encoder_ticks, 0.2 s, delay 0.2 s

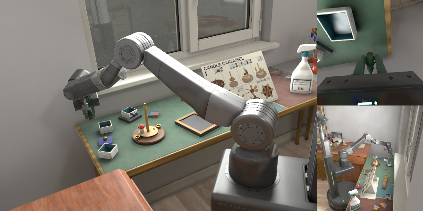R joints 6 68 42 -20 56 55, 808 -206 61, 22 -31 -93, 79 62 -2, 25. Torso joints 354. Base. Camera 30 753 645, 36 -83 -43, -93 -36 -9
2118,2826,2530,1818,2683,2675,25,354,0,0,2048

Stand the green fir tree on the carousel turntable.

2151,2739,2629,1918,2685,2412,16,354,0,0,2048
